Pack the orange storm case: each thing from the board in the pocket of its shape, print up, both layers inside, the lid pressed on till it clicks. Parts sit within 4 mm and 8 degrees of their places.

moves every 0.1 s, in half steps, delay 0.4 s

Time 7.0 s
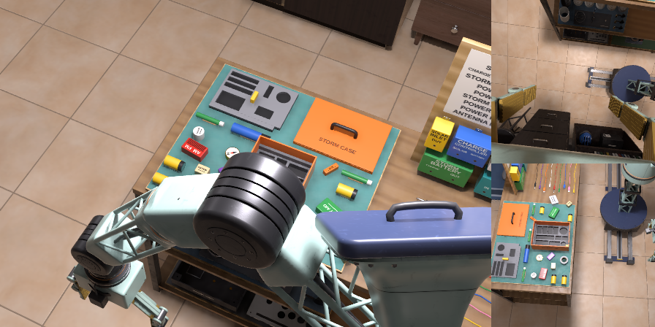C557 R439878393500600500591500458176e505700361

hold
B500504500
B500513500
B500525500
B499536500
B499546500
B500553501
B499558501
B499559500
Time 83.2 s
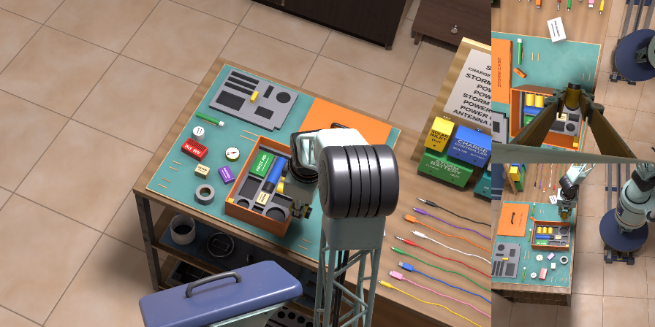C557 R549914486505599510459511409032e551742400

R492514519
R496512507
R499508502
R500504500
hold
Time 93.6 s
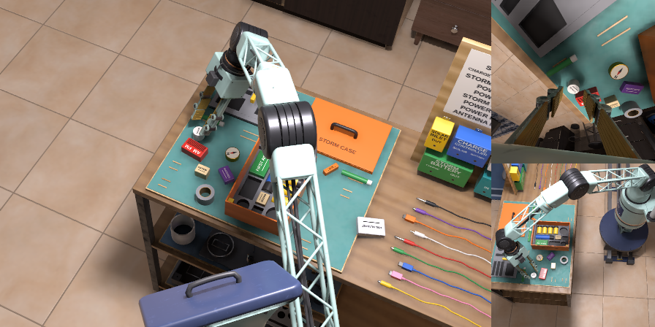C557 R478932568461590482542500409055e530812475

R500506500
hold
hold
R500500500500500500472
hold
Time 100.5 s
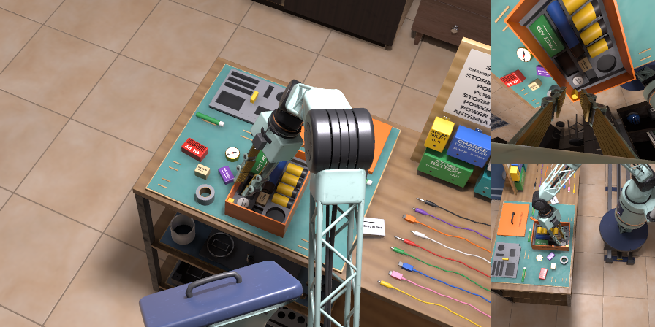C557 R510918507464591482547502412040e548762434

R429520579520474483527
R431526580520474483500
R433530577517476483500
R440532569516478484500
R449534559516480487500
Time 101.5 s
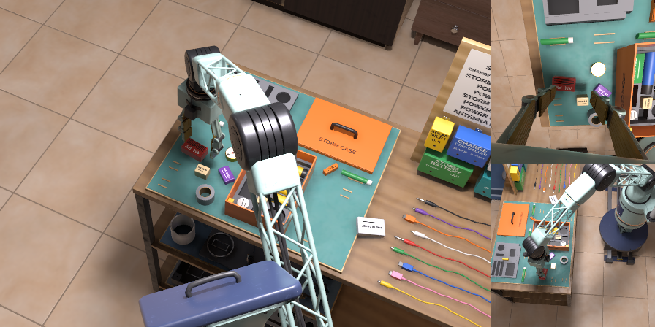C557 R476927546497600496582500443094e514785452

R500506500502500501500
hold
R500500500
hold
R500504500
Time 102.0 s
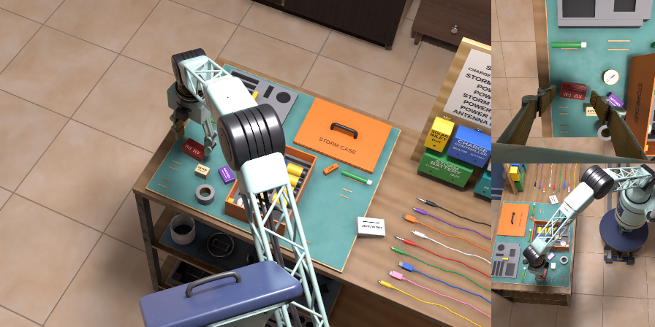C557 R472933551500600500584500446094e509791455

R500512500
R500520500
R500522500
R500520500
R500514500
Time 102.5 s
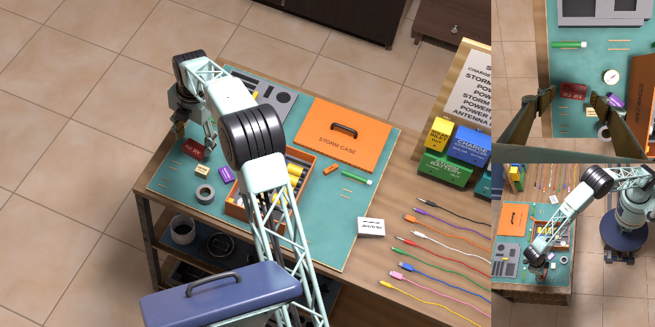C557 R472934551500600500584500446094e510791455

R500508500
hold
R500500500500500500471
R500500500
hold
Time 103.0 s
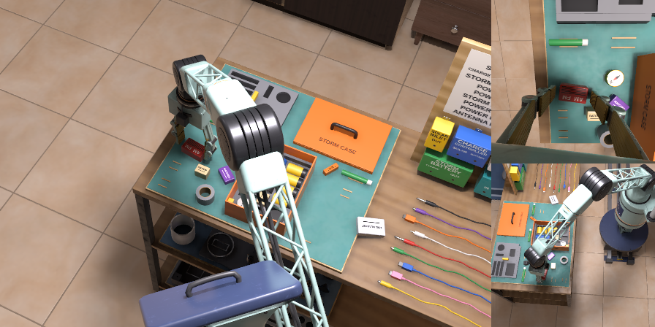C557 R472939551500600500584500446094e509793457

hold
hold
hold
hold
hold
R500488500
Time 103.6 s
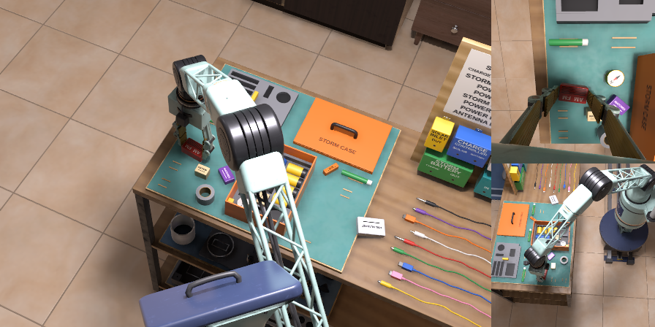C557 R472939551500600500584500446073e509793457

R503476497500502500500
R512466489500510500500
R523462482500520500500
R529462477500530500500
R532466474498536499500
R533470473497536500500
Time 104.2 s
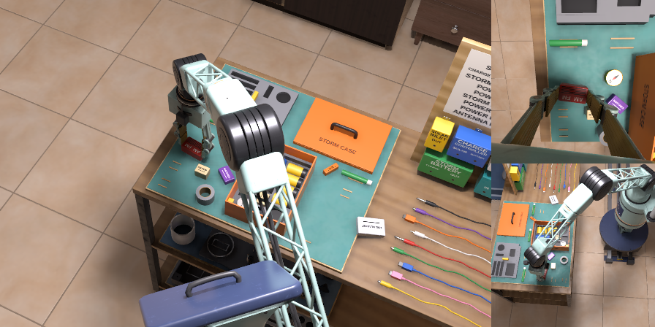C557 R472936551500600500584500446073e509792456

R535474474497536500500
R536476473496536499500
R536476473497536497500
R537478471498536499500
R536478470498536499500
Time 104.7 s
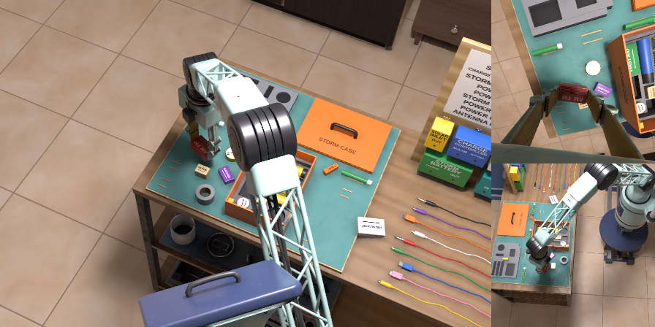C557 R480927545499600501565501424073e515781449

R536480470498536499500
R537480471498538499500
R538482470497538500500
R538482470496536499500
R538484470497536497500
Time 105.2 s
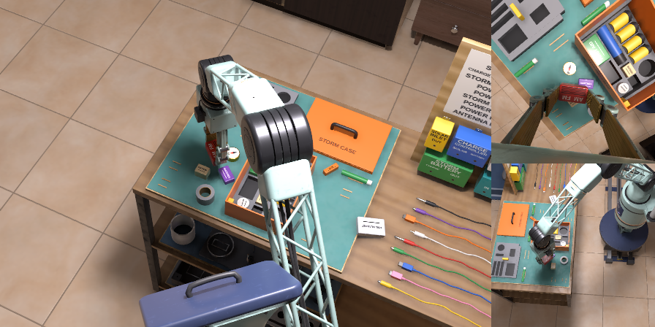C557 R490921537499600501534501406073e522772441

R538486470498536499500
R538488470498536499500
R538488470498536499500
R538492470498534499500
R538496470498530499500
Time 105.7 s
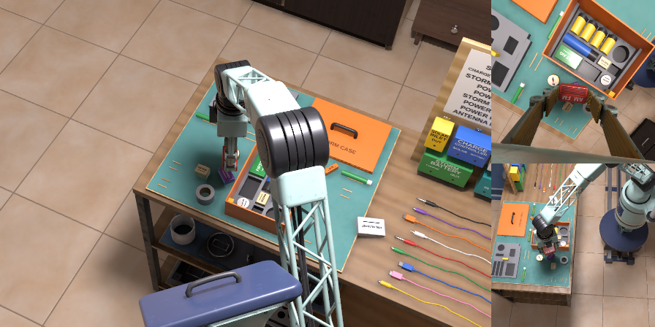C557 R501916528499600501498501400073e528765434

R533504473497522500500
R526512478496512499500
R516514487
R507510495
R503508500
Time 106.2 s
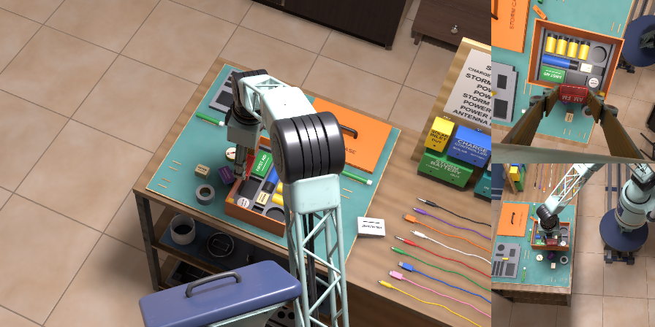C557 R512914520499600501465501406073e534758427

R500504500501500498500
hold
R500500500
hold
hold
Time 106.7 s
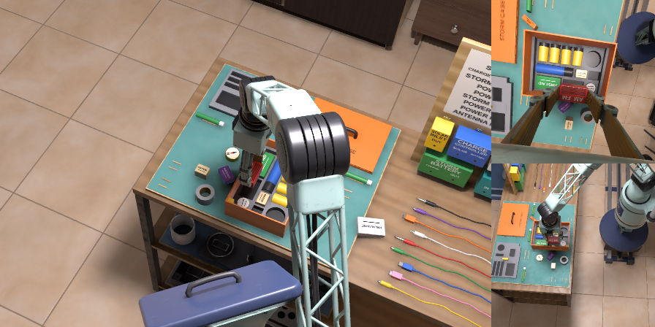C557 R516917517500600499460499408073e536758427

hold
R500510500
R500524500
R500544500
R500556500
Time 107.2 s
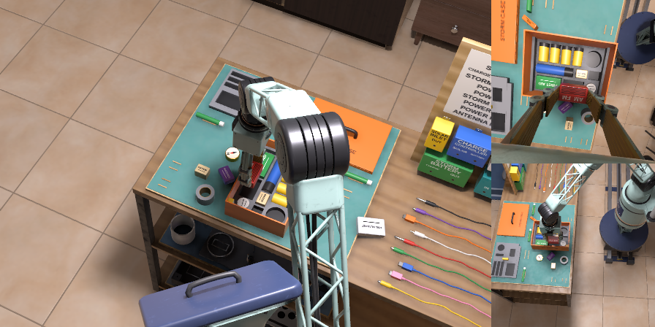C557 R516917517500600500460500408073e535758427

R500552503
R500540500
R501528498
R500520500
R500514500
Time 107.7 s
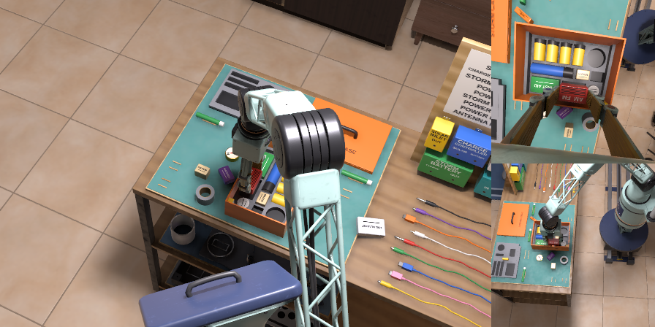C557 R516928517500600499460499408073e534762432

R500512500
R500508500
hold
hold
R500500500500500500510
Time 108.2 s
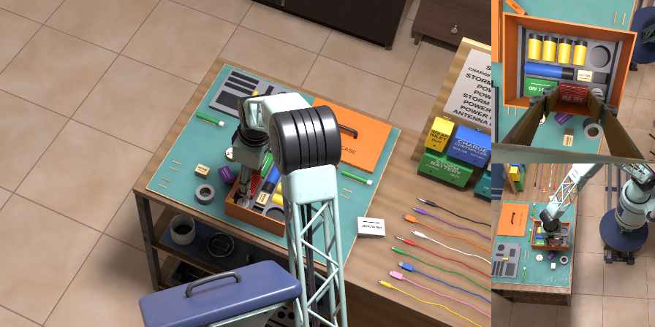C557 R516934517500600500460500408073e534765436

R500500500500500500505
hold
hold
R500498500
R500490500
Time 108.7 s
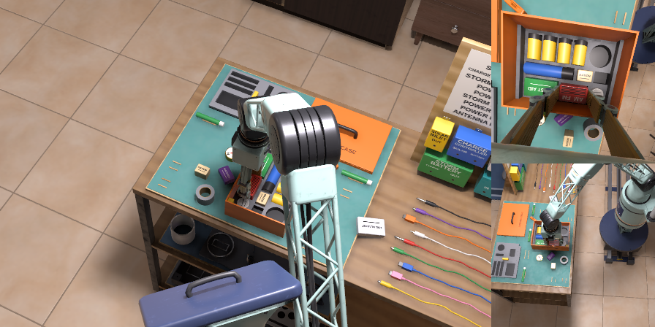C557 R516935517500600500460500408073e533765437

R500480500
R500462500
R500450500
R497448500
R489458504499500502495
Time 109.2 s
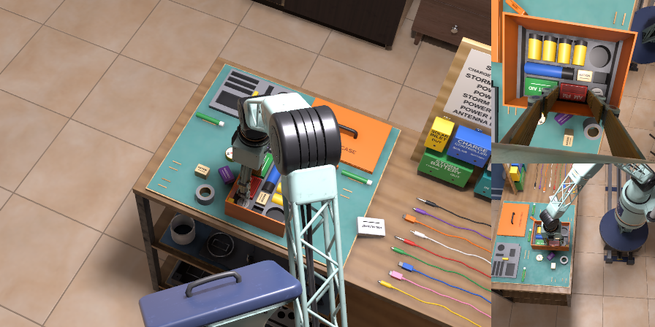C557 R516934517500600500460500408078e533765436

R470472511
R449484520498500499477
R426498529498502499500
R414508535500502500483
R408520535
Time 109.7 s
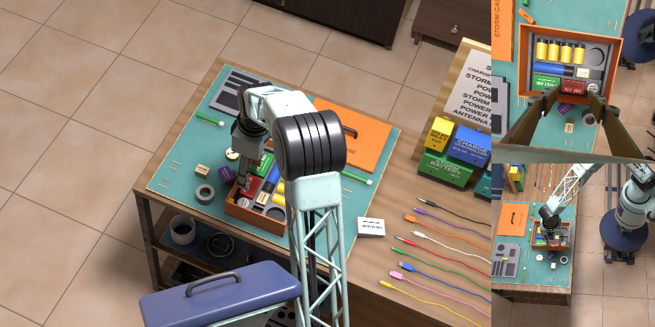C557 R514921517499600501460500408078e535760430

R411526535502502501500
R422534531
R437536523
R456534518
R474528509
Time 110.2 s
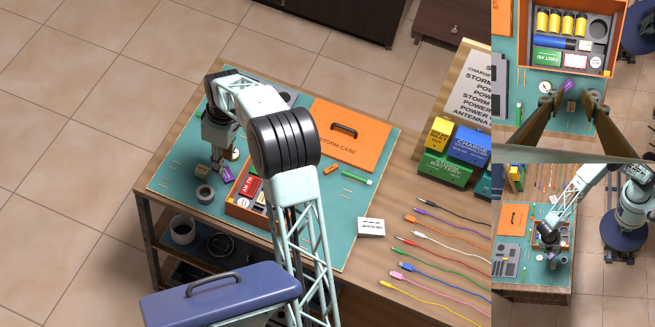C557 R492923526501600499459500409050e523767435

R489520504
R496514502
hold
hold
R502500501
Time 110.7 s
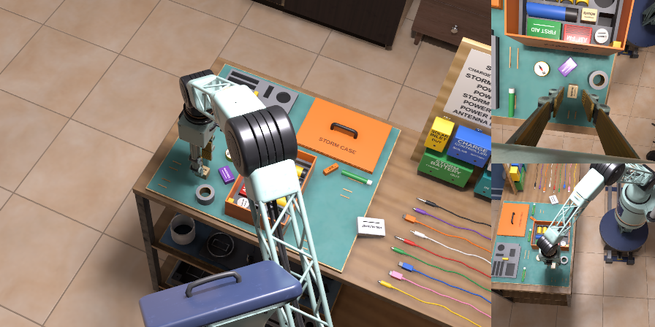C557 R479931531501600499458500409050e513776443

hold
hold
hold
R500508500
R500516500
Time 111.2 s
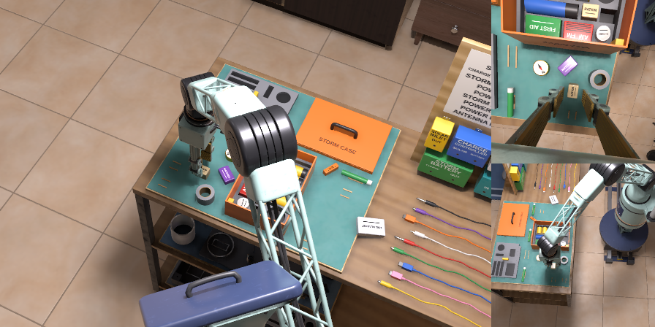C557 R479932531500600500458500409050e513777443

R502524501
R500524500
R500520500
R500514500
hold
R500502500
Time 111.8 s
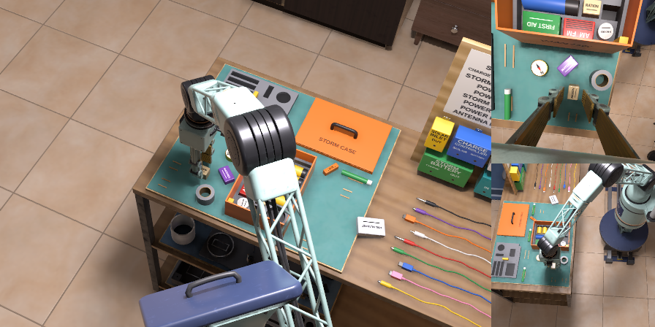C557 R479936531500600500458500409050e513778445

hold
R500500500500500500471
hold
hold
hold
hold
